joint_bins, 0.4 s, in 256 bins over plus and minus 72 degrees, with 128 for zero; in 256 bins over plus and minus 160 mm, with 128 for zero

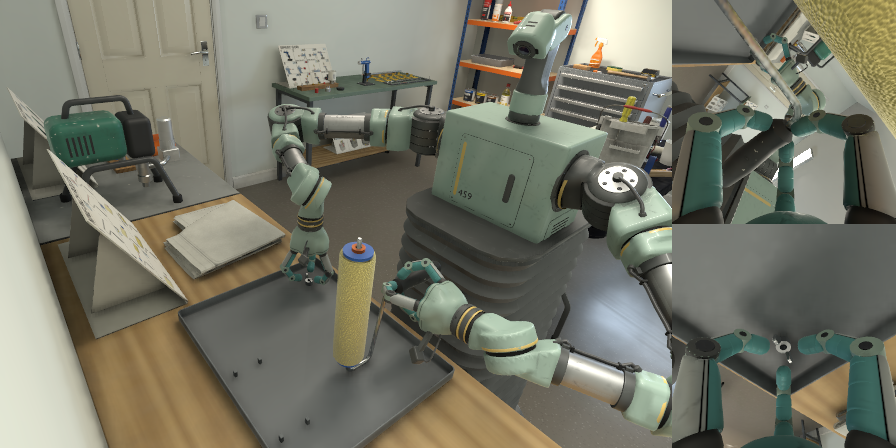R joints 86 54 -103 126 -130 94 -60, 383 -245 22, -1 0 -100, 27 -96 0, 35, tips 0 -26 133, 22 12 133, -22 13 132. L joints 55 54 -75 124 -49 27 -5, 374 12 170, 0 -99 -12, 97 -3 25, 23, tips 0 17 128, 21 -10 132, -17 -6 130. Torso joints 323. Base. Camera 874 413 654, -57 -65 -50, -78 63 6

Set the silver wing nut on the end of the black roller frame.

127 128 128 127 127 127 129 64 128 128 128 128 128 128 128 128 128 128 128 128 128 128 128 128 14 128 128 128 128 128 128 128 128 128 128 128 128 128
